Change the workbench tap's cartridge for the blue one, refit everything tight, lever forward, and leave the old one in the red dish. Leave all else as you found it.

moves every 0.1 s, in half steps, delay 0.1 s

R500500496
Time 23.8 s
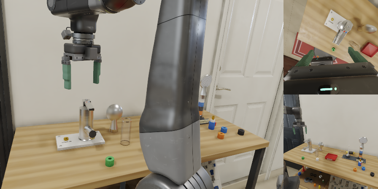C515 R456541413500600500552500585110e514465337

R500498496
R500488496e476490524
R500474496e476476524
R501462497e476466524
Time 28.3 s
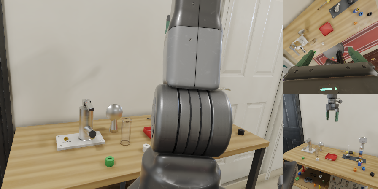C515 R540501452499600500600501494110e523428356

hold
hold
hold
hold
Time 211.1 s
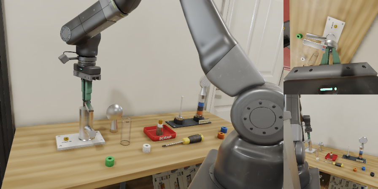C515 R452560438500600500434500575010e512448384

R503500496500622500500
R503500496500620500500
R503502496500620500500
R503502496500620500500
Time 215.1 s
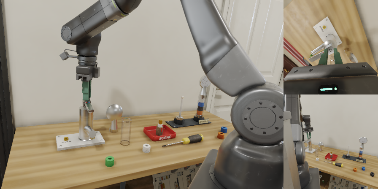C515 R452560438500600501492499600018e512447384

R501500497500380500500
R503500496500380500500
R501502497502380499500
R501504497502380499500
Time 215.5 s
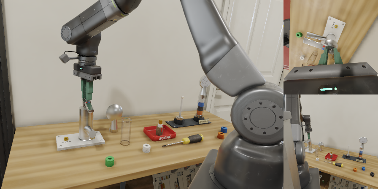C515 R453560438500600500417500556018e512448384

R500504496500380500500
R500502496500380500500
R501502497500380500500
R503502496500390500489
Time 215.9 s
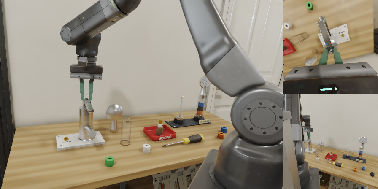C515 R452560438500600500404500470018e512448384

R503500496500430500500
hold
hold
R501500497
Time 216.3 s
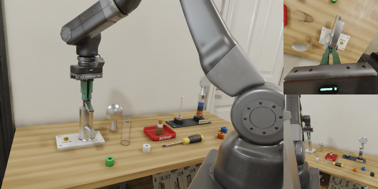C515 R452560438500600500433500426010e512448384

hold
hold
R501500497502548499500
R501500497502596499500
R501500497501618502500
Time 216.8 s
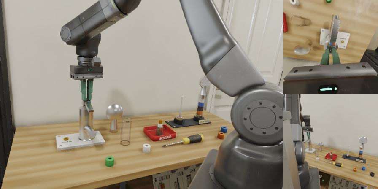C515 R452561438500600500417500444010e512448384

R501500497501620502500
R501500497500620500500
R501500497500620500500
R501500497500620500500
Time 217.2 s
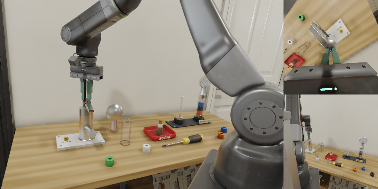C515 R452561438500600500404500529010e512448384

R503502496500620500500
R503502496500622500500
R503502496500622500500
R503502496500620500500
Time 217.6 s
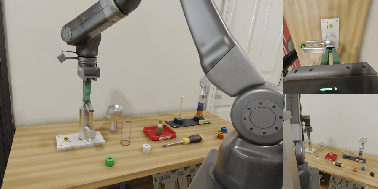C515 R452561438499600500463499593010e512448384

R503502496500620500500
R503502496500620500500
R503502496500620500500
R503502496500622500500
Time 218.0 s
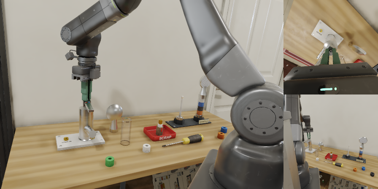C515 R452561438499600501549500587010e512448384

R503502496500622500500
R503502496498620501500
R503502496498620501500
R503502496500620500500
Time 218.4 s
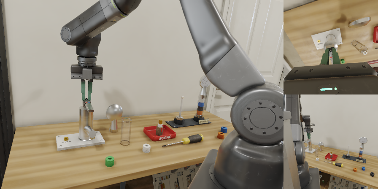C515 R452561438499600500599500516010e512448384

R503502496500620500500
R503502496500622500500
R503502496500622500500
R503502496500620500500
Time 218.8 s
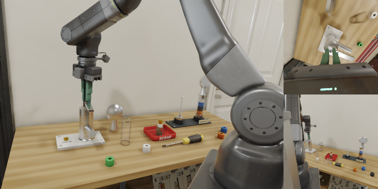C515 R452561438500600500574500433010e512448384

R501502497500620500500
R501502497500620500500
R501502497500610500510
R501502497500568500508
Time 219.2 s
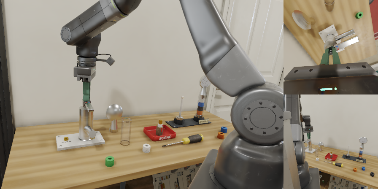C515 R452561438500600500495500400010e512448384

R501502497502526499500
hold
hold
hold
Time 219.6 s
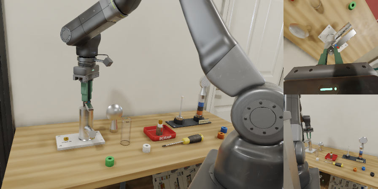C515 R452561438500600501474501403019e511448384

R502500495500492500500
R502498495500452500500
R501498497500406500500
R501498497500384500500
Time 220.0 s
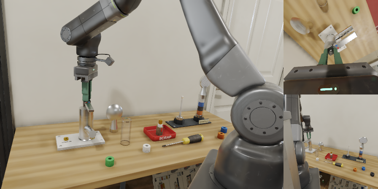C515 R453560438500600500499500400018e512448384

R501500497500380500500
R500500496500380500500
R500502496500380500500
R500502496500380500500
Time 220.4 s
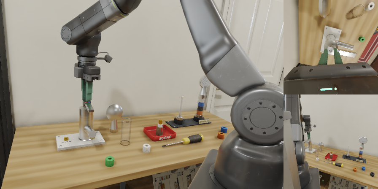C515 R452560438500600500577500436018e512448384

R503500496502380499500
R503500496502380499500
R501500497500380500500
R501502497500380500500
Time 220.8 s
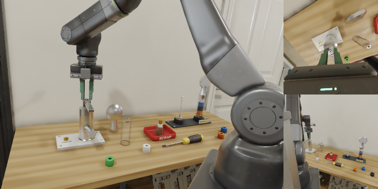C515 R452560438500600501598500520018e512448384

R501502497502380499500
R500500496502378499500
R500500496499378498500
R503500496499380498500
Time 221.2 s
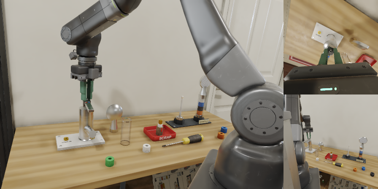C515 R452560438500600501546500589018e512448384

R501502497502380499500
R500500496503380501500
R500500496500380500500
R503500496500380500500
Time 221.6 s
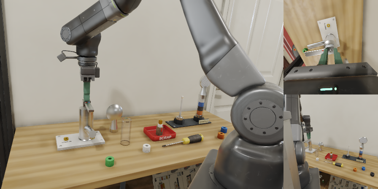C515 R452560438500600501459499591018e512448384

R501502497500380500500
R501502497502380499500
R501504497502378499500
R502504495500378500500
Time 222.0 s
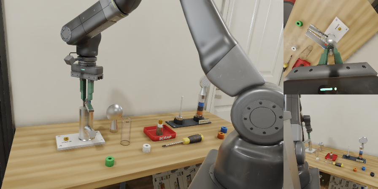C515 R452560438500600501403500526018e512448384

R502502495500380500500
R500502496502382499500
R501502497502390499489
R501502497500430500500
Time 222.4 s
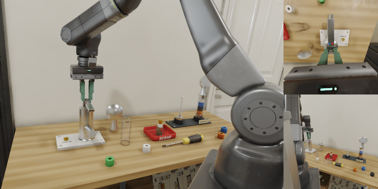C515 R452561438500600501419500441018e512448384

hold
R500500496500496500500
hold
R503500496
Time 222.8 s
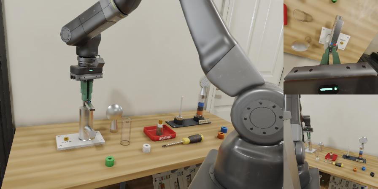C515 R452561438500600500433500426010e512448384

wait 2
R503500496500550500500
R503500496500598500500
R503500496500618500500
R503500496500620500500
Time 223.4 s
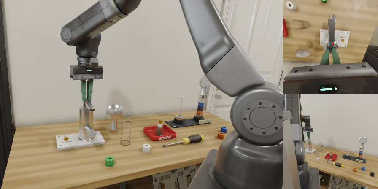C515 R452561438500600500412500453010e512448384

R503500496500622500500
R503500496500622500500
R503500496500622500500
R503500496500620500500
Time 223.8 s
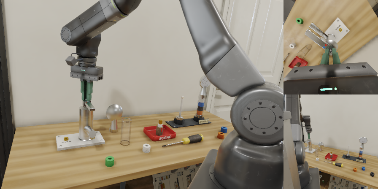C515 R452561438500600500408500539010e512448384

R501500497500620500500
R501500497500622500500
R501500497500622500500
R501502497500620500500
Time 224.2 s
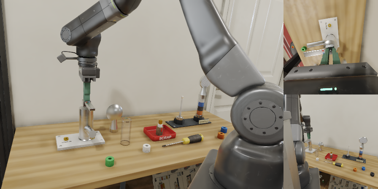C515 R452561438500600500473500596010e512448384

R501502497500620500500
R501502497500620500500
R501502497500622500500
R501502497501622502500
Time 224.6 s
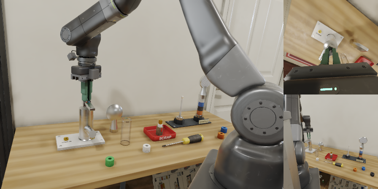C515 R452561438500600500558500581010e511448384

R501502497501620502500
R501502497500620500500
R503502496500620500500
R503502496500622500500
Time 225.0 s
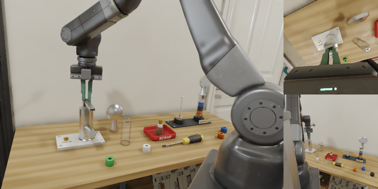C515 R452561438500600500600500505010e511448384

R503502496500622500500
R503502496500620500500
R503502496500620500500
R503502496500620500500
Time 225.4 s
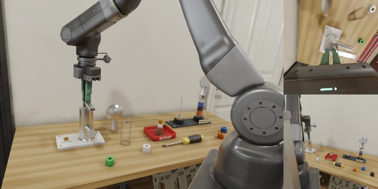C515 R452561438500600500566500425010e511448384

R503502496500620500500
R503502496502610499508
R503502496502570499500
R503502496500526500500
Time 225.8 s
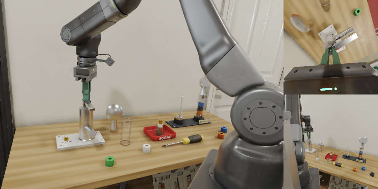C515 R452561438500600500486500401010e511448384

hold
R501502497500492500500
R501500497502452499500
R500500496502408499500
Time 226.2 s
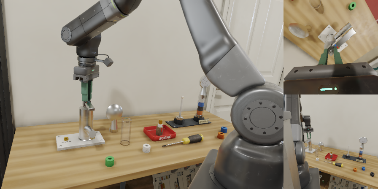C515 R453561438500600500477500403018e512448384

R500498496500384500500
R500500496500380500500
R501500497500380500500
R501500497500380500500
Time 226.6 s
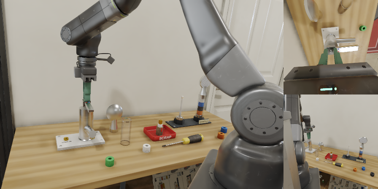C515 R452561438500600500551500414018e512448384

R501500497500380500500
R500500496502378499500
R502502495502378499500
R502502495500380500500
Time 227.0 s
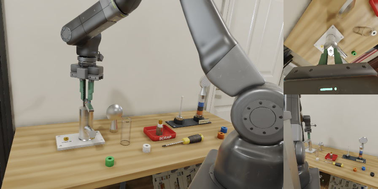C515 R452560438500600501599500486018e512448384

R501500497499380498500
R501500497502380499500
R501502497502380499500
R503500496500380500500
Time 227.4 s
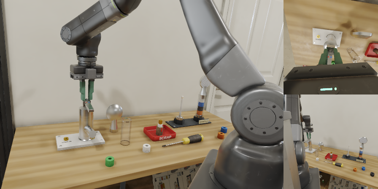C515 R452561438500600501573500569018e512448384

R501502497499380498500
R501500497502380499500
R500500496502378499500
R502500495500378500500
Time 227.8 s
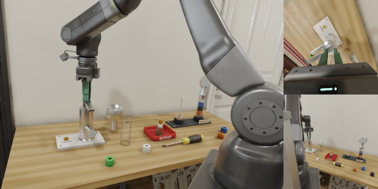C515 R452561438500600500492500600018e512448384

R500502496500380500500
R501502497500380500500
R501502497502380499500
R501502497502380499500
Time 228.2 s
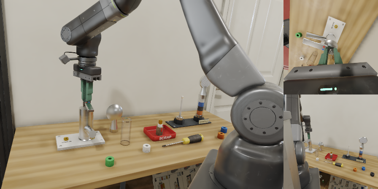C515 R452561438500600500417500556018e512448384

R500504496500380500500
R502504495500380500500
R503502496500380500500
R501502497502390499489
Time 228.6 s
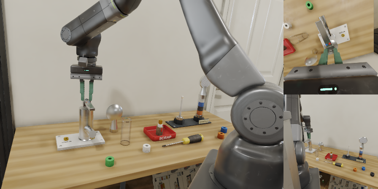C515 R452561438500600500404500470018e512448384

R501502497500430500500
R502502495500474500500
hold
hold
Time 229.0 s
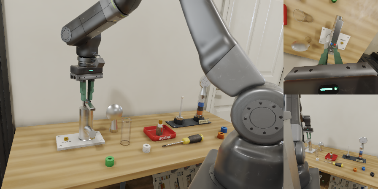C515 R452561438500600500433500426014e512448384

hold
hold
hold
R501502497500548500500
R501502497500598500500
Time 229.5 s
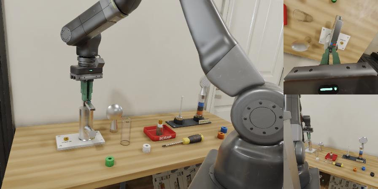C515 R452561438500600500430500429010e512448384

R501502497500618500500
R501502497500620500500
R501502497500620500500
R501502497500620500500
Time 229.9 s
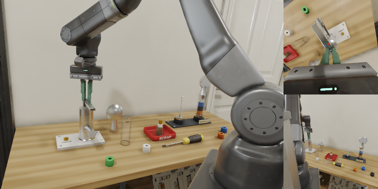C515 R452561438500600500400500507010e511448384

R503502496500620500500
R503504496500622500500
R503504496500622500500
R503504496500620500500
